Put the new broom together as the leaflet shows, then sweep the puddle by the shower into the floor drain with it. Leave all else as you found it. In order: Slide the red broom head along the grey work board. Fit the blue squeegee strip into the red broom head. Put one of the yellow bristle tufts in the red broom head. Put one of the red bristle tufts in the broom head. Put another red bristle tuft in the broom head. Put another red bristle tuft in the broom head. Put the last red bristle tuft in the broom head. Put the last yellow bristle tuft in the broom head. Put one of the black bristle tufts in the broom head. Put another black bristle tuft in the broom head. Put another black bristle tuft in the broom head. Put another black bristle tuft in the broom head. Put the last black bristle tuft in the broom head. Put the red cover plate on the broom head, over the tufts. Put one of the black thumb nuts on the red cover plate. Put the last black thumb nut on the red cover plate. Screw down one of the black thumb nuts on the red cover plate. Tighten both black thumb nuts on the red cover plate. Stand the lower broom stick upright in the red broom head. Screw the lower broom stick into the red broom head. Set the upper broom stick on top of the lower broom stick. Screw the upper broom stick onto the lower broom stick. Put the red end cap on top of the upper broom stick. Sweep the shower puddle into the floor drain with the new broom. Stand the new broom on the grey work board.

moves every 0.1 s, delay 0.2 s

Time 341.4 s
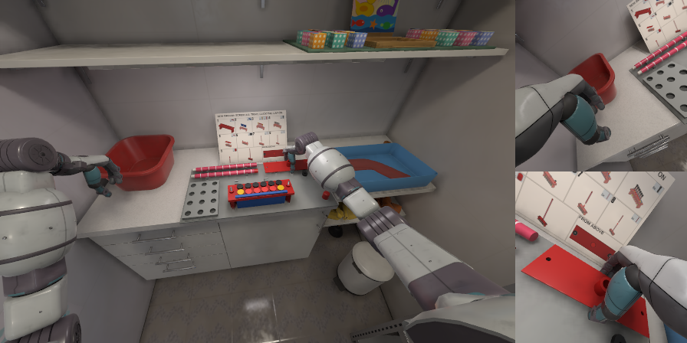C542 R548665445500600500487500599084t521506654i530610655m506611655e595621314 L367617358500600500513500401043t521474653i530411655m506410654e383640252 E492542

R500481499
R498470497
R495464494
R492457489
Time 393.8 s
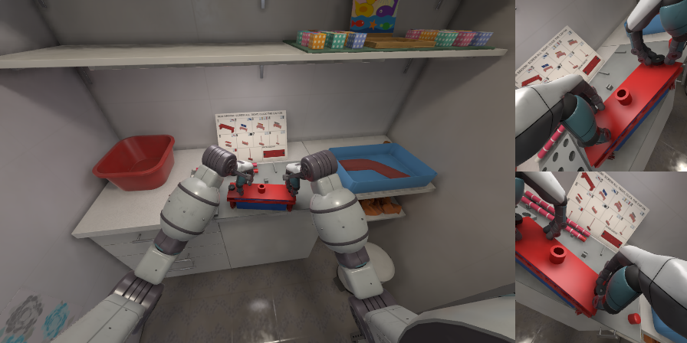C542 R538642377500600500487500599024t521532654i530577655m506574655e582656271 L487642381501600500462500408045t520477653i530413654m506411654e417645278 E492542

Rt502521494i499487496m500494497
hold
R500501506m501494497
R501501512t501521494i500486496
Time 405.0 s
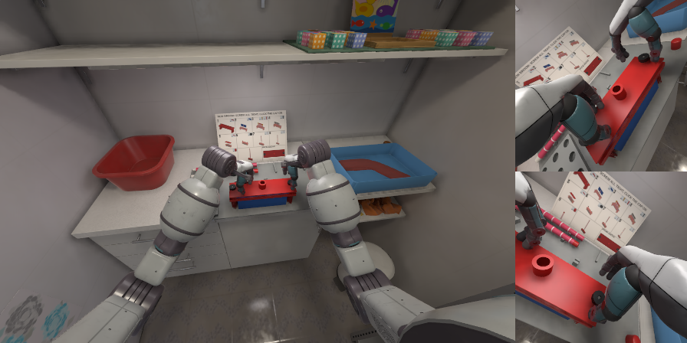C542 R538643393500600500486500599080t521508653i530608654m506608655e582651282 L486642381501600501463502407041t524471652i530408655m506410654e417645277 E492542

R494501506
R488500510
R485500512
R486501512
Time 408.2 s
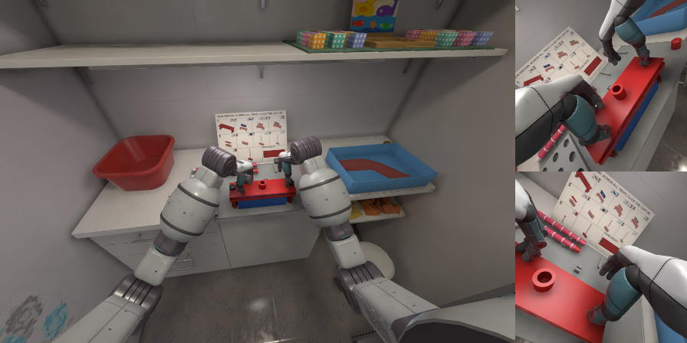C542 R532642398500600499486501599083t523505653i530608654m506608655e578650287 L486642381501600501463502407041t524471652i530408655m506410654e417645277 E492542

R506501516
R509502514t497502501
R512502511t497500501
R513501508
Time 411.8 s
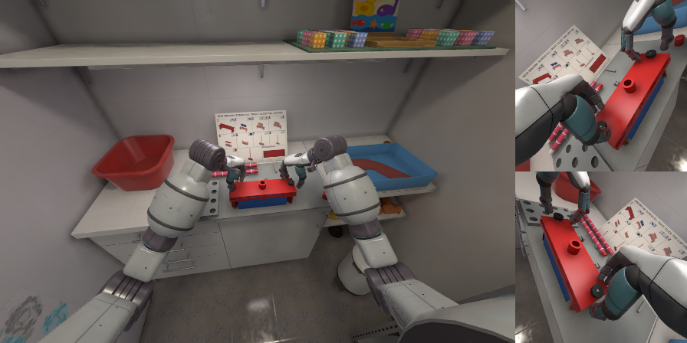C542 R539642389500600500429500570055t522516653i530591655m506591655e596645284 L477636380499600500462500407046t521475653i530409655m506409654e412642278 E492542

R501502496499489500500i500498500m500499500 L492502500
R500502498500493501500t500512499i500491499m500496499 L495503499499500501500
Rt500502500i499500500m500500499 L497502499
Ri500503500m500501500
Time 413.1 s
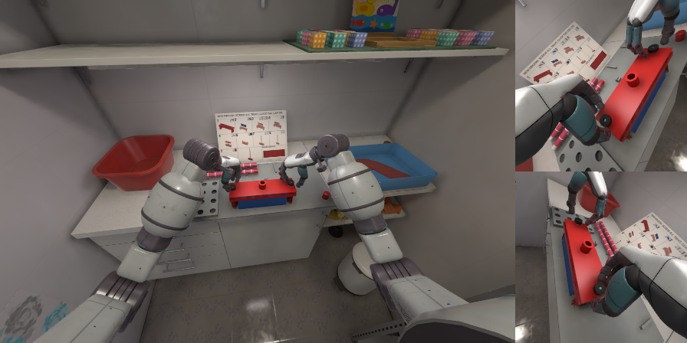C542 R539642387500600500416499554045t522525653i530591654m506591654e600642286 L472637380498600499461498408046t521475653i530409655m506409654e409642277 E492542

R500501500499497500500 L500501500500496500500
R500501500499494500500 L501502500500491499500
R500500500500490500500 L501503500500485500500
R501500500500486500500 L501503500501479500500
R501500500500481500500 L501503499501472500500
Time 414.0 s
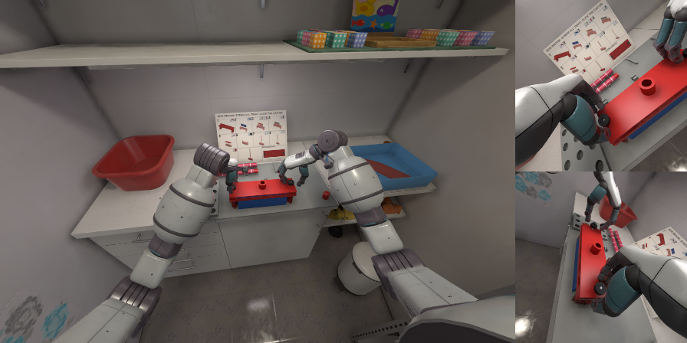C542 R540642387500600501402500522045t522525653i530591654m506591654e602636294 L473639380500600499508499400046t521475653i530409655m506409654e419646276 E492542

R500501500499475500500e514473522 L500504500501464501500e524498513
R501501500499479500500e515474519 L502504499500470501500e530502509
R502499500499484500500e514476515 L502502500500476501500e543508502
R501499500500489500500e510482511 L502501501501483501500e552513493
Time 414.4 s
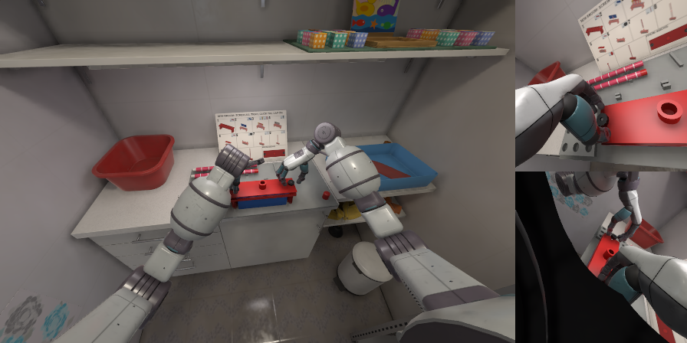C542 R539642387500600500401500488045t522525653i530591654m506591654e606628300 L473640380501600500552499415046t521475653i530409655m506409654e423644280 E492542

R500500500500493500500e507488507 L501502499500488501500e553514488
hold
R500499500 Le514503497
L499501500500500501500
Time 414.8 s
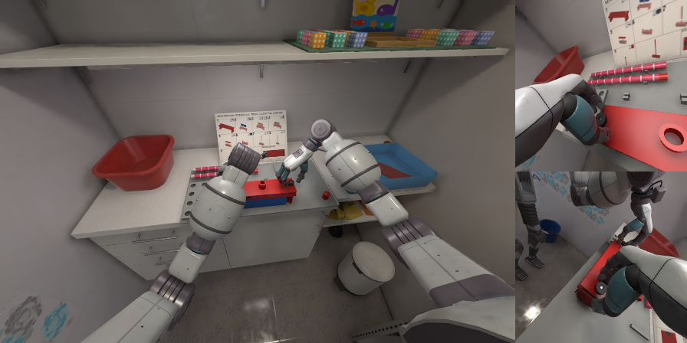C542 R539642387501600500404501471045t522525653i530591654m506591654e610620305 L473641380501600500573499432046t521475653i530409655m506409654e441648278 E492542

hold
hold
hold
hold
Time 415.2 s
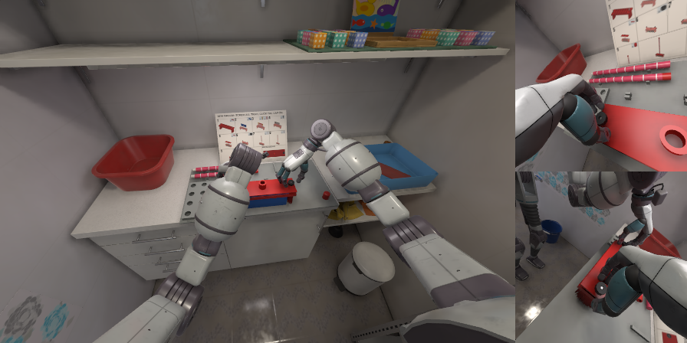C542 R540642387501600500405501470045t522525653i530591654m506591654e611620305 L473641380500600500574500433046t521475653i530409655m506409654e445649277 E492542

R500500498 L500500500
R500499498
hold
hold
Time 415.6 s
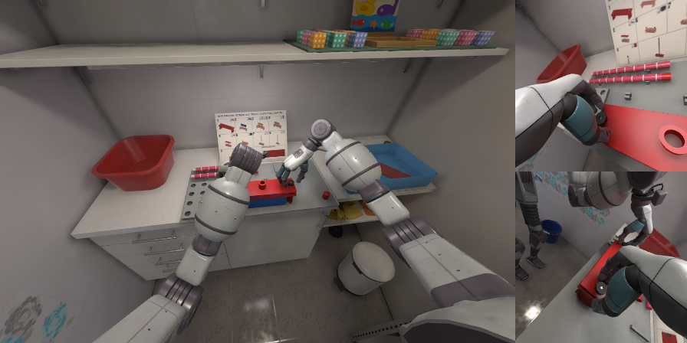C542 R540642387501600500405501470045t522525653i530591654m506591654e611620305 L473641380500600500574500433046t521475653i530409655m506409654e445649278 E492542

hold
Rt500503500i500498500m500497500 Lt500497500i500503500m500503500
Rt500505500i500496500m500495500 Lt500495500i500505500m500505500
Ri500496500m500495500 Li500505500
Rt500504500i500496500m500495500 Lt500496500i500505500m500505500
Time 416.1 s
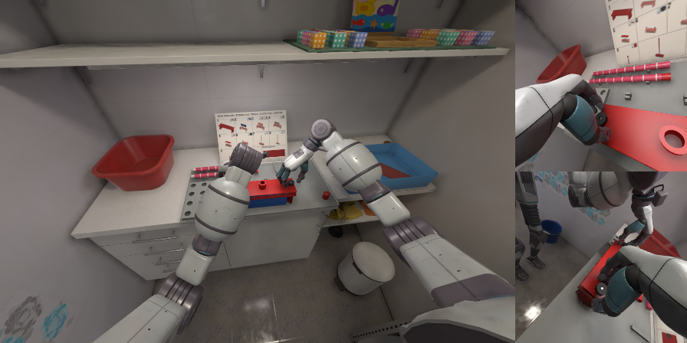C542 R540641387501600500405501470040t522528653i530589654m506588654e611620305 L473641380500600500574500433040t521473653i530412655m506412654e445649278 E492542

Rt499503500i500496500m500495500 Lt500496500i500505500m500505500
Rt499503500i500496500m500495500 Lt500496500i500505500m500505500
Rt500504500i500496500m500495500 Lt500496500i500505500m500505500
Rt500504500i500496500m500500499 Lt500496500i500505500m500505500
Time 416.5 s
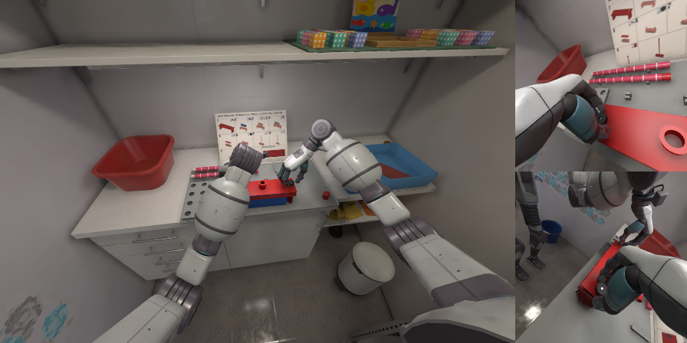C542 R540641387501600500405501470032t521532653i530584654m506583654e611620305 L473641380500600500574500433031t521468653i530418655m506417654e445649278 E492542

Rt500504500i500496500m500501500 Lt500496500i500501500m500505500
Rt500504500i500501500m500501500 L501500500t500501500m500505500
Rt500504500 Lt500501500m500502500
Rt500504500 Lt500494499i500506499m500501499
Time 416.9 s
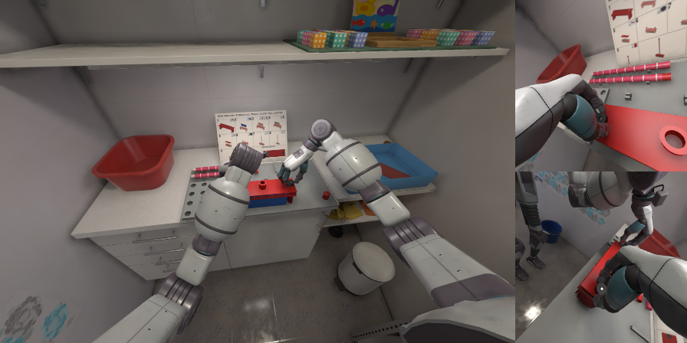C542 R540641387501600500405501470025t521537653i530582655m506582655e611620305 L473641380500600500574500433023t521466653i530420655m506423655e445649278 E492542

Rt500504500 Lt501489498i500509498m500503499
R500500500500499500500t500503499i500497499m500498499 Lt501485496i500511497m500504498
Rt501507498i500493499m500496499 Lt501488497i500510497
Rt501511496i500491498m500495498 Lt501490497i500509497
R500500500500506500500 L500500500500505500500t501492498i500508498m500503499
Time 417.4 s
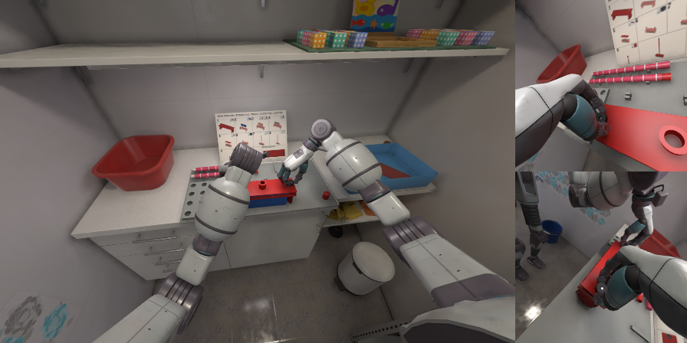C542 R540641387501600500405501469022t522540653i530582654m506582654e611620305 L473641380500600500574500433020t521463653i530421655m506424654e445649278 E492542

R500500500500521500500t501511497m500495499 L501500500500519500500t501490498
R500500499500536500500i499493498 L501500499500533500500
R499501498501548500500t501512497 L500500498500545499500t501491498e454502487
R499501499501554500500t501513496i499492498 L500500498500550499500t501490497
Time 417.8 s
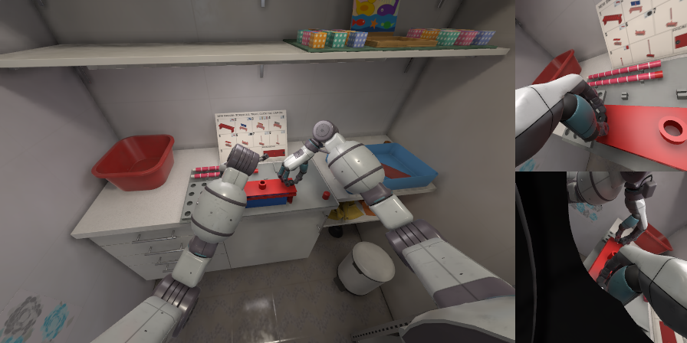C542 R540642387501600499401501487020t522540653i531581654m505581654e612621303 L473641380500600500562500422020t521464653i530422655m506424654e442650276 E492542

R498501500501556500500e508522462 L500500499500552499500t501489497i499509497m501504498
R498501501501556500500 L500501499499551499500t501487497i499511497
R498501501502557500500e485527475 L499501499499552498500
R498501501502557499500 L499501499499553498500i499510497
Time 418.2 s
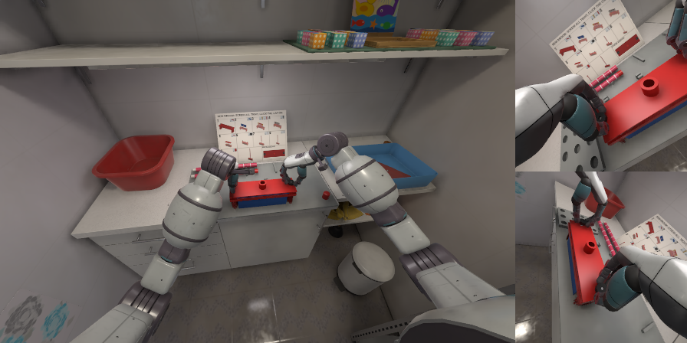C542 R539642387500600499418501557020t521540653i530580654m505580654e618629290 L473641380498600500498500400020t522463653i530422655m506424654e424649273 E492542

R498501502501558499500 L498501499499553498500
R499501503501556499500 L498500500499551498500
R499501503501550499500 L498500500499546498500
R500500502500540498500 L498500501499536498500e493483519
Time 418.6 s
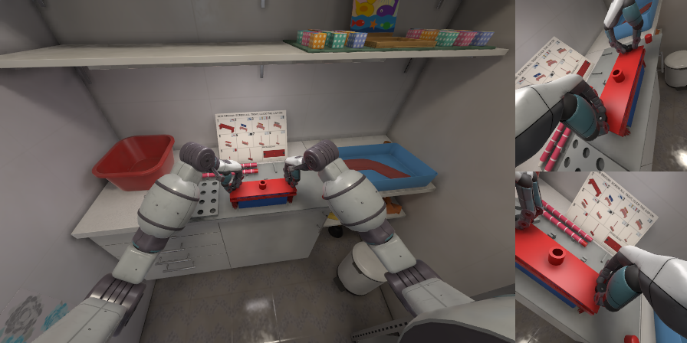C542 R539642387498600500493500600020t521540653i530580654m505580654e604642282 L473641379499600501426499433020t522463653i530422655m506424654e404639278 E492542

R500500501500523498500 L499500501499521499500
hold
hold
Lt499489497
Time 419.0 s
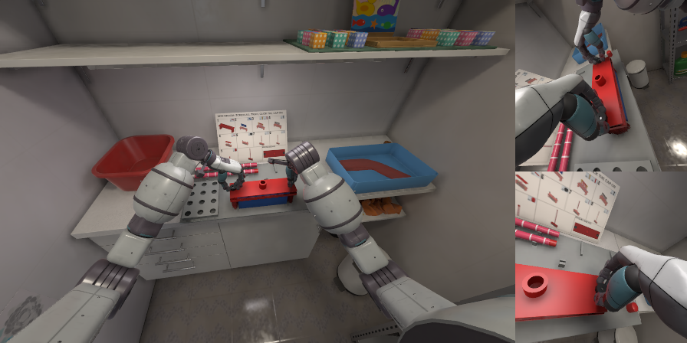C542 R538642387499600501529500596020t521540653i530579654m505580654e594646284 L473641379500600501408500462020t523463653i530421655m506424654e402634282 E492542

Lt499492498i500508498m500502500
hold
Rt502509498i500496499m500498499 Lt499495498i500506498
R501500501t500502500i500499500m500499500 Lt500499500i499502500m500501500
Rt500499500i500501500m500501500 Lt500501500i499500500m500500499
R500501501 Li500499500m500499499
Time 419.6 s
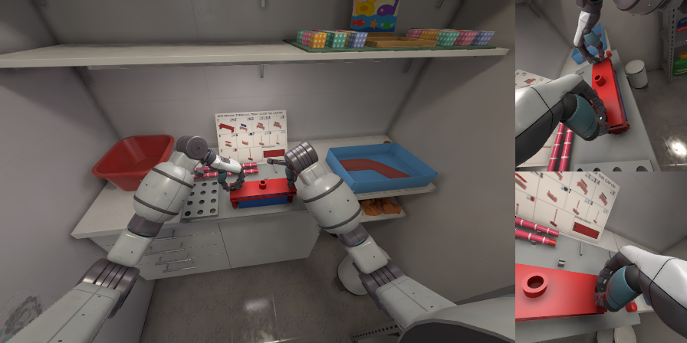C542 R538642388500600500529500596021t521539653i530580654m505580654e593646285 L473641379500600500408500461021t523464653i530421655m506424655e402634282 E492542

Rt500500499i500501500m500501500 L499501501
Ri500501500m500502500 Lt500501500i500499500m500498500
Rt500498500i500504500m500504500 Lt500504500i500497500m500496500
Rt500497500m500503500 Lt499505500i499495499m500494500
Ri500501500 Lt499503500
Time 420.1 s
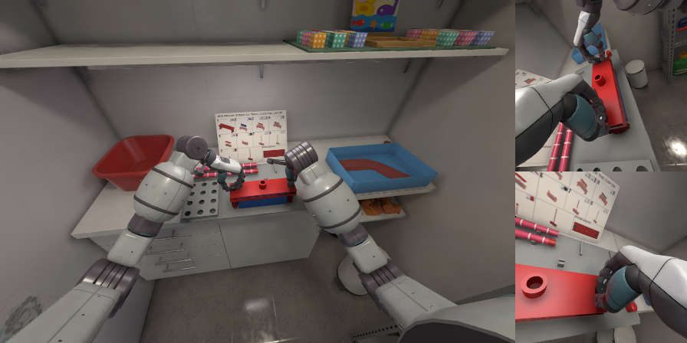C542 R538642388500600500529500596025t521537653i530581654m505582655e593646285 L473641379500600500408500461025t523465653i530419655m506422654e402634283 E492542

Rt500497500 Li500499500
R500500500500496500500 L500500499500495500500
R501500499500483500500 L501500499500482500500
R502500498500469500500t501499500i500501500 L502500499500467500500
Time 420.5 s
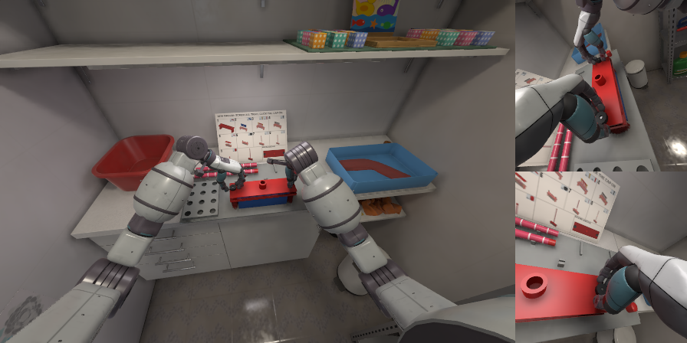C542 R538642388500600500529500596030t520533653i530583654m505584655e594645285 L473641379500600500408500461033t522469653i530415655m506416654e402634282 E492542

R503499498500457500500 L503500500500453501500e516523478
R503499498500449501500 L503499500500444501500
R503500499499445502500e542474501 L502500501501441501500
R503500500499444502500 L501500502501440501500
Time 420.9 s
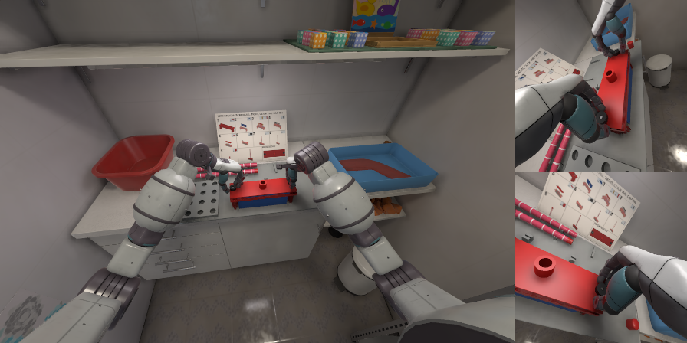C542 R539642387501600500492500600032t521532653i530584654m505584655e604642283 L473641379500600499430499428033t522469653i530415655m506416654e405640277 E492542

R502499501499445502500 L500500502501440501500
R502499501499447502500e512475523 L500499502501441501500e550508509
R502499501499451502500 L500499502501447502500e536498517
R501500501499460502500 L500499501500457503500
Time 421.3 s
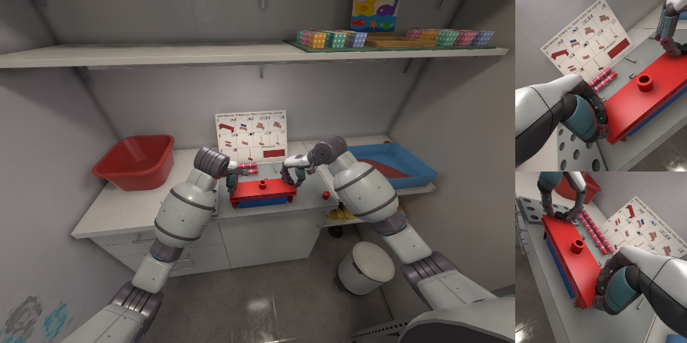C542 R539642387502600500425501567032t521532653i530585654m505584655e618630286 L473641380502600499506499400033t522469653i530415655m506416654e421648273 E492542

R500499501499477501500m501500500 L500499501500475502500
R499500500 Lt500499500
L500500499
L499499499500500501500
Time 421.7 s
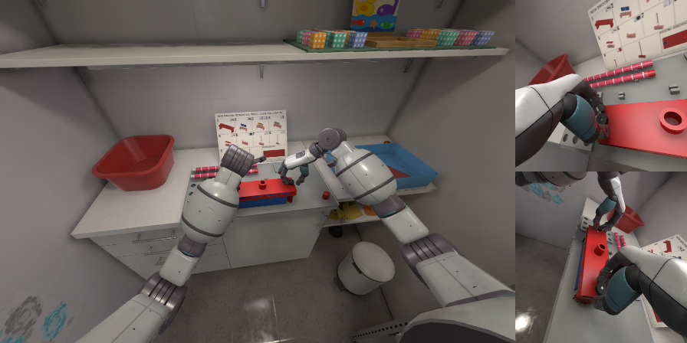C542 R540642387500600501402500519032t521532653i530585654m505584655e618624294 L473641380501600500560499420033t522469653i530415655m506416654e434648277 E492542

R500499500500500500500
hold
hold
L500500501
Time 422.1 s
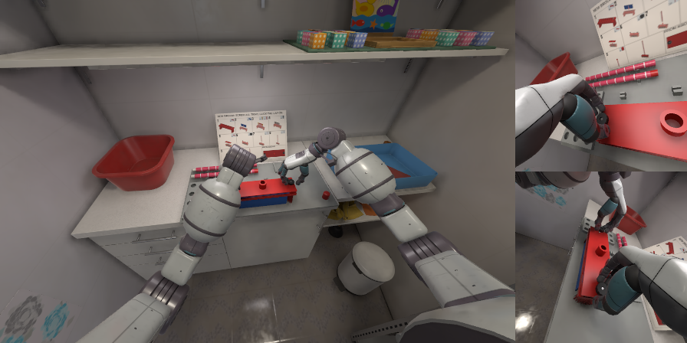C542 R540642387500600500402500518032t521532653i530585654m506585655e618624295 L473641380501600500561500421032t522469653i530415655m506416654e434648278 E492542

R500500500
L500500501
hold
Lt499499500
Rt500499501i500501501m500499500 Li500502500
R499500501t500502501i500497501m500496500 L500500500t500499500i500506500m500503501
R498501501t500504500i500495500m500495500 L502500499i500507500m500504501
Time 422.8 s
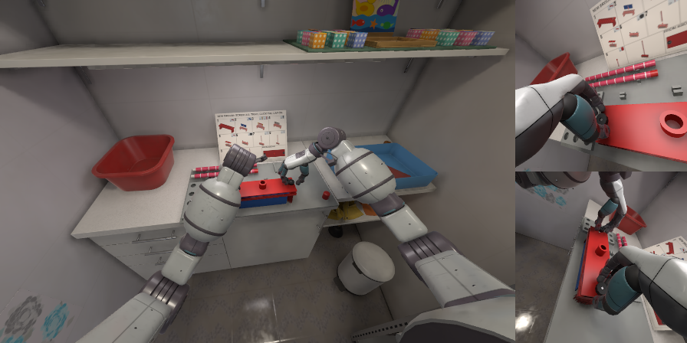C542 R540642387500600500402500518032t521532653i530585654m506584655e618624295 L473641380500600500561500421033t521469654i530415655m506416654e434648278 E492542

R497501501500510500500t500506500i500493500m500495500 L502500498500511500500i500507499m500505500e486500497
R498501500500524500500t500505500i500493500m500499500 L501501499500528500500i500507500m500506500
R499500499500539500500t500504500i499499500e505515475 L499501498500545500500i500501500m500506500
R499500499501549499500t501502499i499497499m500498499 L500500497500556499500m500505500
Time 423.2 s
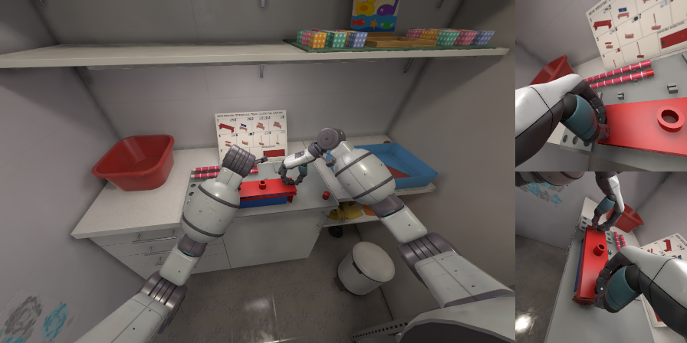C542 R539642387500600500405500532023t521536654i531579655m506580655e618625292 L473641380500600500547500412026t521469654i530423655m506422655e429648277 E492542

R498500500501554499500t501506498i499494498m500496499e490525475 L500500497500562499500t500498500i500503499m500501500
R498500501502555500500t501509497i500491497m500495498 L499500498499564498500t501494499i500507499m500501499
R498500502501555500500i500493498m500496499 L498500499499563498500t501490498i500509498m500502499
R498500502501555499500t502511497m500496499 L498500499499562497500t501489497i499511496m500503498
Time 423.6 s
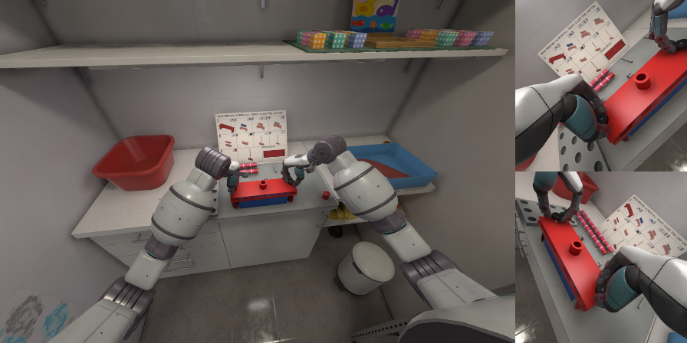C542 R539642388500600499449501586021t521537653i530577655m506579654e615634284 L474641380498600500468499405022t521467653i530423656m506425655e407642275 E492542

R498499502501551498500t502510498i499494498 L498500499499558497500e477473521
R498499501501546498500 L497500499499553498500i499511497
R499499501501533498500 L497499500499538498500t500491498i500511497
R500499501500517499500 L498499500499519499500
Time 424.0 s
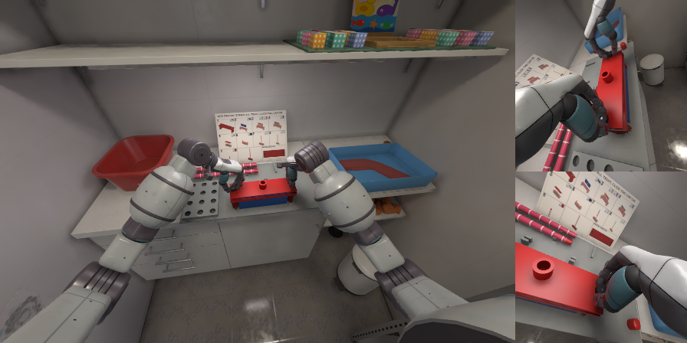C542 R538642388499600500510500600020t521537653i530577654m506578654e603642284 L474641379499600501414499450020t522465653i530423655m506427654e398634280 E492542

R501499500
R501499499500500499500
hold
hold
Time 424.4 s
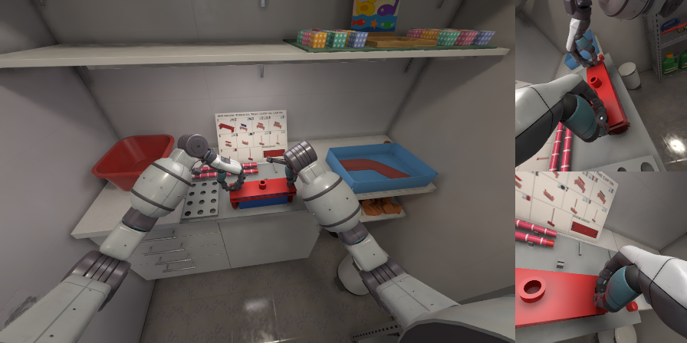C542 R538642388499600500532500595020t522537653i530577654m506578654e594645286 L473641379500600501404500473020t521465653i530423655m506427654e396629285 E492542

hold
Rt500506498i500496499m500499499 Lt500495499i500507498m500501500
R500499500t500501500i500499500m500499500 Lt500499500i500501500m500501500
Rt500499500i500501500m500501500 Lt500501500i500499500m500499500
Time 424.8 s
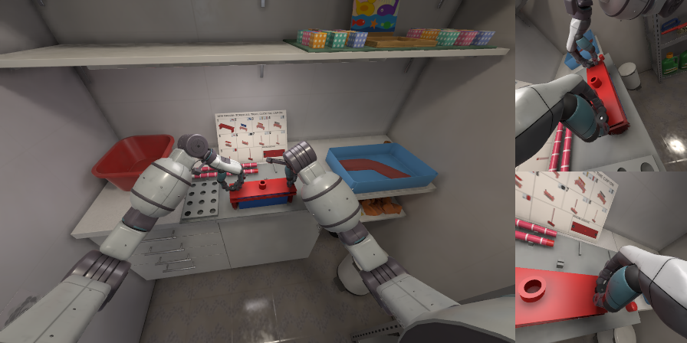C542 R538642388500600500532500595021t522537653i530577655m506578654e594645286 L473641379500600500404500473021t521465653i530422656m506426654e397629285 E492542

L499500500
Rt500499500i500501500m500501500 L499500500t500501500i500500499m500499500
Ri500501500m500502500 Lt500501500i500499500m500499500
Rt500496500i500505500m500505500 Lt500505500i500496500m500495500
Rm500504500 Lt500504500i500493499m500491500
Rm500503500 Lt500502500i499495499
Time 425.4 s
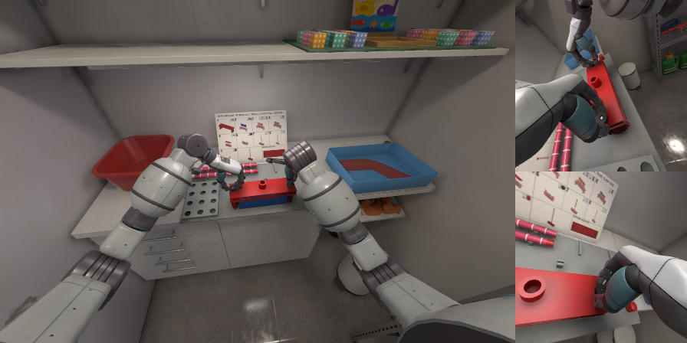C542 R538642388500600500531500595024t522535653i530579655m506579655e594644286 L473641379500600500404500473024t521466653i530420656m505424654e396629285 E492542

Lt500499500i500499499
R500500500500494500500t499500500m500501500 L500500500500493500500i500501500
R500500499500481500500 L501500499500478500500
R501500498500467500500 L502500498500462500500i500501500e503520477
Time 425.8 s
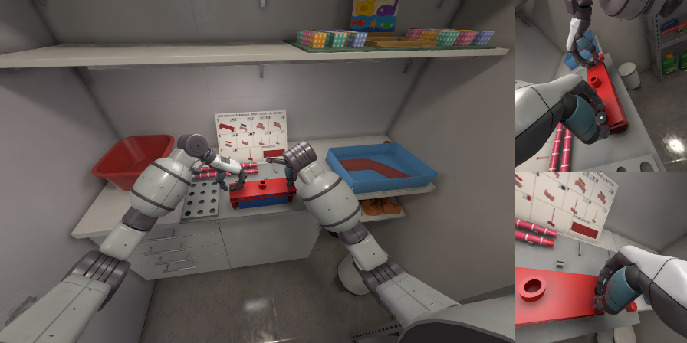C542 R538642388500600500531500595032t522531653i530584655m506584655e594644286 L473641379500600500404500473034t521470653i530414655m505416654e396629285 E492542

R503500497500456500500 L503499499501451500500
R504499497500450501500 L503499500501444500500e520528477
R504499499500447502500 L502499500501440501500
R503499500499445502500e534472506 L501500501501437501500
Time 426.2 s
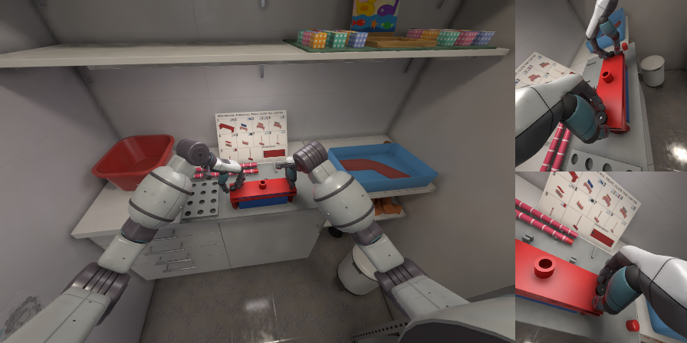C542 R538642388502600500483500599033t521531653i530584655m506584655e610638283 L473641379500600499432500426033t521469653i530415655m505416654e400638276 E492542

R503499501499444502500 L500498502501436501500
R503499501499446502500 L501499501501438501500e554513509
R503500501499451502500 L501500500501443502500e542502519
R502499501499460502500 L500499500501454503500
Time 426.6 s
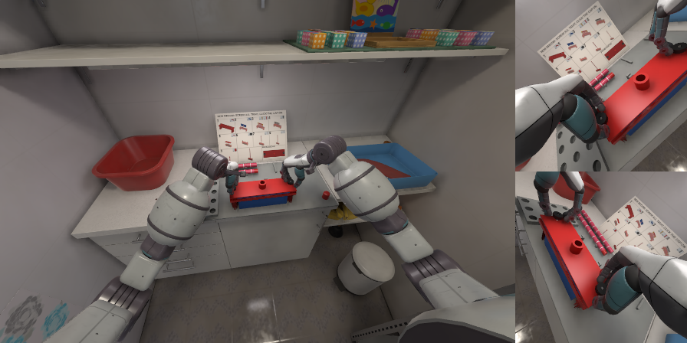C542 R539642388502600501426501567033t521531653i530584655m506584655e619629287 L473641379502600499501499400033t521469653i530416655m505416654e413645274 E492542

R500498501499476502500 L499498501500473502500
hold
hold
hold
